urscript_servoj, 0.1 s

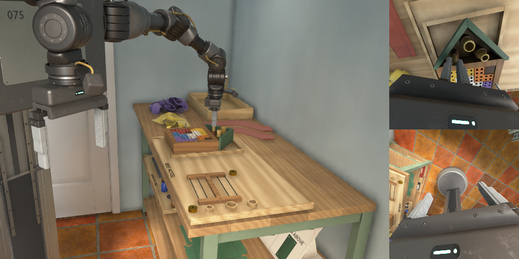R joints 113 18 -98 135 -74 15 -152, 367 -122 347, 0 0 -100, 0 -100 0, 110. L joints 87 102 -131 66 -48 17 87, 112 808 107, 0 1 -100, 45 -89 0, 13. Torso joints 840. Base. Camera 858 -491 593, -52 79 -33, 83 56 3
servoj([1.9713, 0.3223, -1.7100, 2.3644, -1.2900, 0.2590, -2.6601]) # right
rq_move(0) # right
servoj([1.5138, 1.7886, -2.2924, 1.1535, -0.8360, 0.2953, 1.5182]) # left
rq_move(225) # left
set_torso([0.840])
set_base([0.000, 0.000, 0.0000])

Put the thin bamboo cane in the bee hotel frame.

servoj([1.9716, 0.3215, -1.7099, 2.3636, -1.2901, 0.2594, -2.6601]) # right
servoj([1.5232, 1.7769, -2.3321, 1.1461, -0.8059, 0.3062, 1.5327]) # left
rq_move(255) # left
set_base([0.000, 0.000, -0.0003])
